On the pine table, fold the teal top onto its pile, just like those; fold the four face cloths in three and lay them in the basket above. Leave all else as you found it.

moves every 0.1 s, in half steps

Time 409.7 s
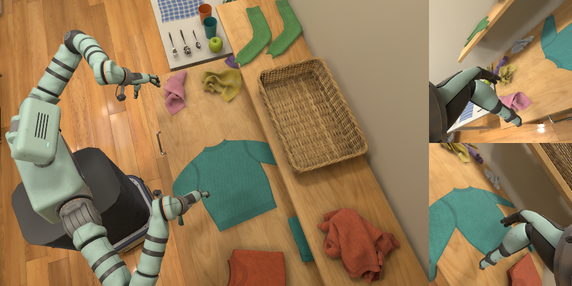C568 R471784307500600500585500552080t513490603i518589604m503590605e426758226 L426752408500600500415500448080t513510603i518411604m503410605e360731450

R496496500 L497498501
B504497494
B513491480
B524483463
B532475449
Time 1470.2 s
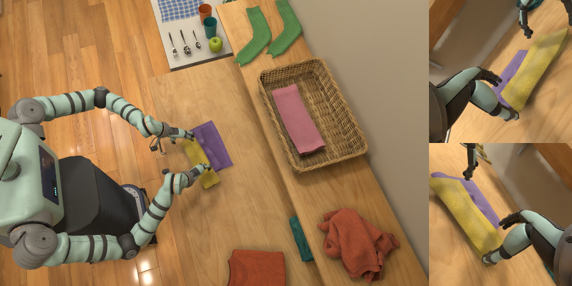C568 R473813341510599508576487563070t513498604i518581606m504581606e408794267 L454813380512599502402513485070t513502604i518419606m504419605e366784420

R489514499501498498500 L495514496
R494516499 L496514498
R496514500 L498514499
R496514498 L498514499
R498514499 L498514499
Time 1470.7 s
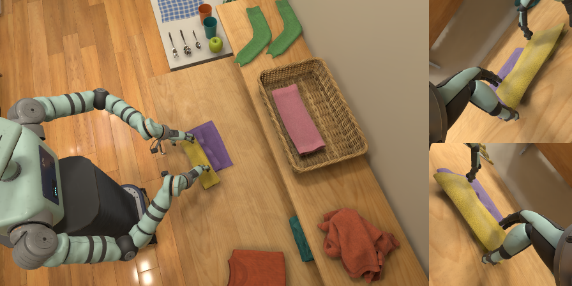C568 R472818341511599509576486564070t513498604i518581606m504581606e406796266 L454817379513599502402513486070t513502604i518419606m504419605e365786419

R498514499 L498512499
R498514499 L497512501
R498512499 L497510501
R498510499 L498508499
R498504499
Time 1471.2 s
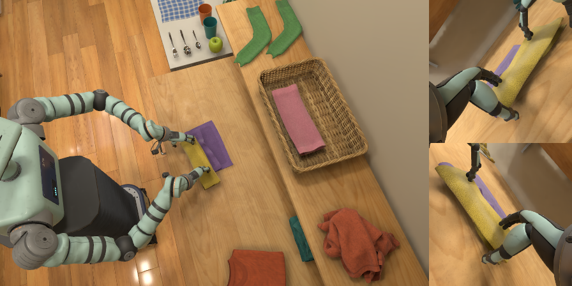C568 R472822341510599509576487564070t513498604i518581606m504581606e405797266 L454821380513599502402513486070t513502604i518419606m504419605e364787419

L498498499
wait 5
R500498500
hold
hold
hold
R496500498 L496500498
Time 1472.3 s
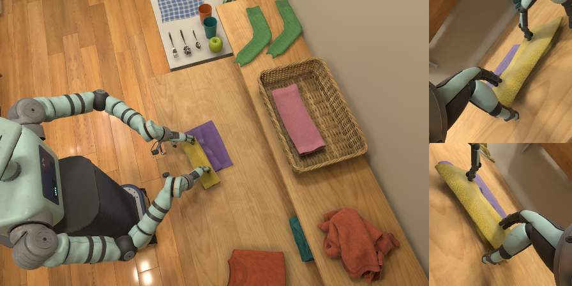C568 R472823342511599509576486564070t513498604i518581606m504581606e405797266 L454822380513599502402513486070t513502604i518419606m504419605e364787419

R496502498 L496504498
R496504498 L496506498
R496506498 L496508498
R496506498 L495508497
R496506498 L494508499
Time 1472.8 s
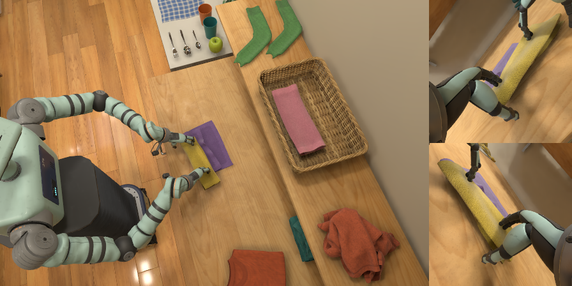C568 R472824341511599509576486564070t513498604i518581606m504581606e404797266 L453824379513599502402513486070t513502604i518419606m504419605e363788418

R496506498 L496508500
R496506498 L496506498
hold
Ri500499500
Li499501500
hold
Li500502499
Li500502500
Ri500498499m500499499 Li500502500
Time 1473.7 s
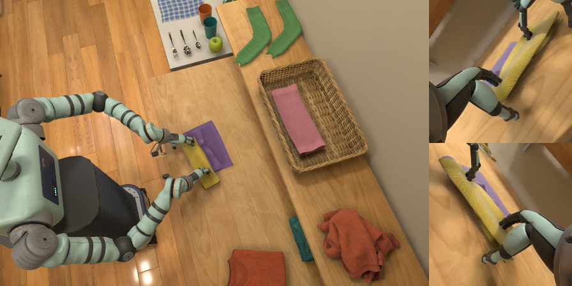C568 R472826341511599509576486564071t513498604i518581605m504581605e404798266 L453826379513599502402514486070t513502604i518419605m504419605e363789418

R498500499 L498500499
R498502499 L498504499
R498502499 L498504499
Ri499499501 L498502499500500500500
R495500497m499500501 L496502500
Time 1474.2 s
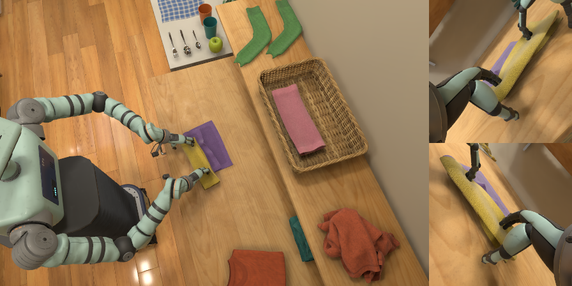C568 R471827341511599509576486564070t513498604i518581605m504581604e404798266 L453826379514599502402514486070t513502604i518419605m503419605e363789418

R490500498 L492502498
R485500495 L490502498i500503501
R479498493 L486500496
R477498492i501498501 L482500496
R477500492 L482502496i500504501m500502501
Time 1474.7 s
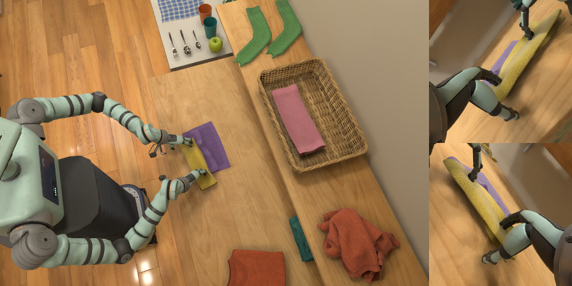C568 R468827340511599509576486564071t513498604i517582605m503581605e401800264 L451827379514599502402514486071t513502604i518418605m503418605e361790419

R477500492500500500500i501497501m501498500 L482502496500502500500
R476498491 L480502495i500505501
R473498492502500501500 L478502494m500503500e490500507
R471500491i500497500 L478500496500500500500
R471500491501500498500 L478500496500502500500
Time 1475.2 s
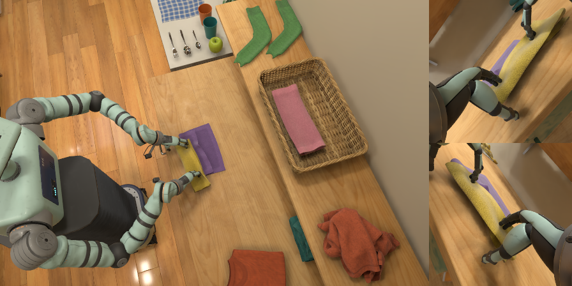C568 R461827338511599510576485563070t513498604i518581606m504580605e396803260 L445827377515599502402516487070t513502604i518420606m503419605e357791420

R471500491i500497500 L478502496500502500500
R471500491 L478502496501502498500
R473500492501498498500 L478500494
R476500491 L480502495500502500500
R477500492 L480502495
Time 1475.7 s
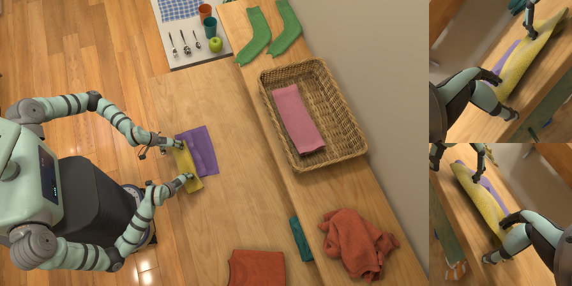C568 R454827336514598511575483564070t513498604i518580605m504580605e391806257 L440827376517598502402518489070t513502604i518420606m503419605e353793422

R485500495 Li499503500
L494500499
Rm499500500
Ri499498500 Lm500502500
hold
R498492499 L497496501i500502501
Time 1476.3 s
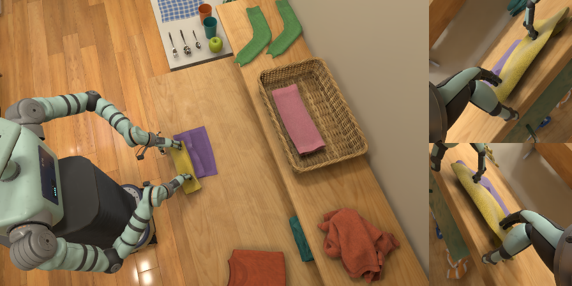C568 R452827335513599511575483564070t513498604i517580605m503580605e390807256 L439827376517598502402518489069t513502604i518420605m503420605e352793422

R498486499m500500501 L497492501
R500484500i500498501 L499490502
R500486500 L499490502500500500500
R502490501i501500500 Li499501500
R506494501i500501500m500500499 L500496500i499500499
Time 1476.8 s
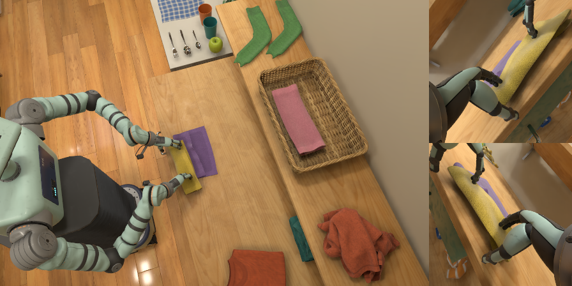C568 R453825335513599511575483564069t513498604i517579606m503580606e391807256 L439825376517598502402517489068t513502604i518421606m503421605e352793422

R511496501 L503496503
R512498499 L503498503i500499499m500499500
R507502499i500501500 L501502503
R503506499 L500504500i501498500
R498510499 L498506499m500499500
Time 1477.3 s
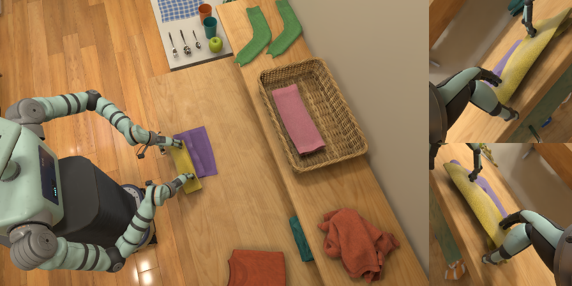C568 R455826335513599511575483564070t513498604i517581606m503580605e392806257 L440826376517599502402517489069t513502604i517420605m503420605e353793422

R496512498 L498508499m500499500
R491508496 L494506499i500499500m500499500
R483502494501500498500 L488502497
R475500493 L481500493500500500500
R471500491503500499500i501498499 L477500494501500498500
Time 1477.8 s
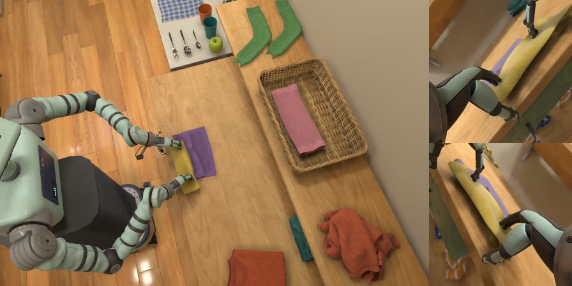C568 R453827335514598511575482564071t513498604i517582605m503581605e389807255 L438827376518598502402518489071t513502604i518418605m504418605e351794422

R473500492i501497500 L478500494m500502500e489504506
R479500493502500496500 L481502493500500496500i500502501e489502506
R485502495504500495500 L485504495501500494500m500503500
R486502496507500494500m501499501 L486504496502500492500i501503501
R486504496509500491500i500497500 L486504496501500487500
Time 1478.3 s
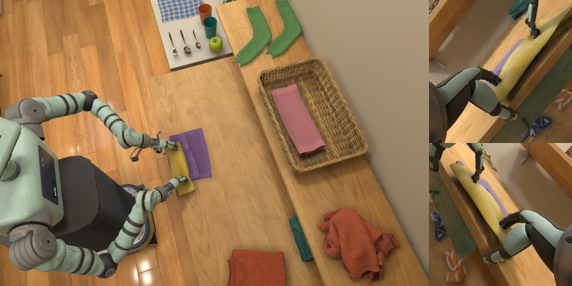C568 R447828333518597516574476563071t513498604i518582605m503581605e384810251 L434828375524597503403524490071t513502604i518418605m504418605e347795423

R489506495510500487500 L486506496500502485500m500503501
R488506497510500487500m500499500 L488506497501502483500i500503501m500504501
R490506498511500485500i500498501 L490508498501502483500i500503500
R492506498513500486500 L491508496502502481500i500504500m499503500
R495506497513500486500i499498501 L493508497502500481500
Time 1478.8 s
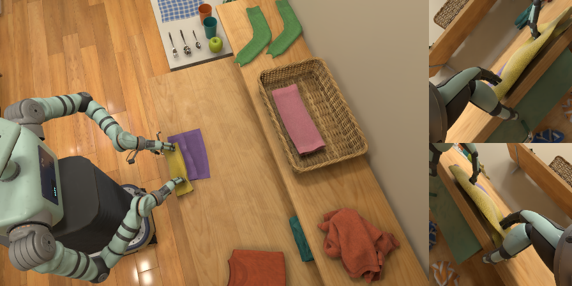C568 R445830333530592526570461559070t513498604i518581605m504581606e376812247 L432829374540592503409540491070t513502604i518419605m504419606e340798423

R495506497511500485500 L494508499502500481500
R495506497510500487500 L494508499503500484500
R498504499508500493500m499498500 L495506497502502490500m500502500
hold
hold
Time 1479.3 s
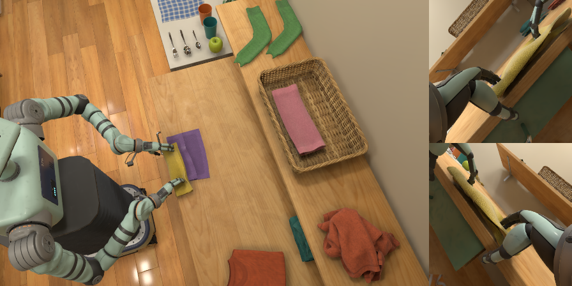C568 R445831333538587533566450556070t513498604i517581605m503581605e371813246 L431830374550586505414551493069t513502604i518420605m503420605e335801422

Ri500498500
R498498499501500498500
R496500498503500495500 L496502498500500496500
R495502497505500494500i501498500 L494504499500500491500
R495504497509500491500 L494504499501500489500m500501500
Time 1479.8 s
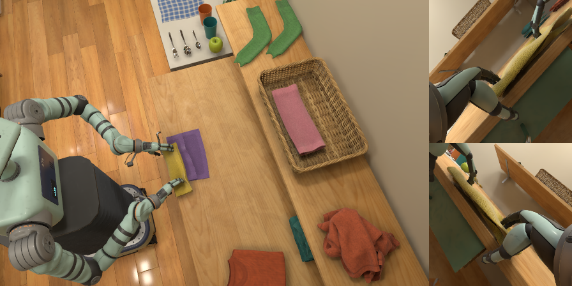C568 R445831333541584535564446554070t513498604i518581605m503581605e369813245 L431831374554584505417555493070t513502604i518419605m503420605e334801422

R494504499509500489500m501498499 L493506497501500487500e488506497
R492504498509500489500i500498501 L493508497500502485500
R492506498510500487500m501499500 L493508497501502483500
R492506498511500485500 L491506496501502483500i500503501
R492504498511500485500 L491506496501502483500
